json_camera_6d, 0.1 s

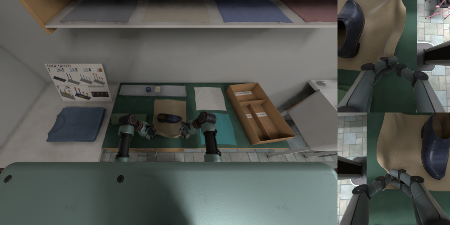R 91 135 769, -46 44 77, 0 -87 49, 0, tips 0 -14 144, 12 -1 146, -12 2 143. L -102 146 761, 46 44 77, 0 87 -50, 0, tips 0 2 143, 12 0 143, -12 -10 146. Base. Head 0 60. Camera 801, 0 -49 -87
{"right": {"position": [0.091, 0.135, 0.769], "rotation": [-0.886, -0.231, -0.403, 0.002, -0.870, 0.493], "gripper": 0.000, "thumb": [0.000, -0.014, 0.144], "index": [0.012, -0.001, 0.146], "middle": [-0.012, 0.002, 0.143]}, "left": {"position": [-0.102, 0.146, 0.761], "rotation": [0.889, -0.228, -0.396, 0.001, 0.868, -0.496], "gripper": 0.000, "thumb": [0.000, 0.002, 0.143], "index": [0.012, 0.000, 0.143], "middle": [-0.012, -0.010, 0.146]}, "base": [0.000, 0.000, 0.000], "head": [0.000, 1.052]}

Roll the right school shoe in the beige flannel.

{"right": {"position": [0.091, 0.135, 0.769], "rotation": [-0.886, -0.231, -0.403, 0.002, -0.870, 0.494], "gripper": 0.000, "thumb": [0.000, 0.006, 0.134], "index": [0.012, -0.018, 0.135], "middle": [-0.012, -0.009, 0.138]}, "left": {"position": [-0.102, 0.146, 0.761], "rotation": [0.889, -0.228, -0.396, 0.001, 0.868, -0.496], "gripper": 0.000, "thumb": [0.000, -0.015, 0.132], "index": [0.012, 0.011, 0.137], "middle": [-0.012, 0.009, 0.137]}, "base": [0.000, 0.000, 0.000], "head": [-0.002, 1.052]}
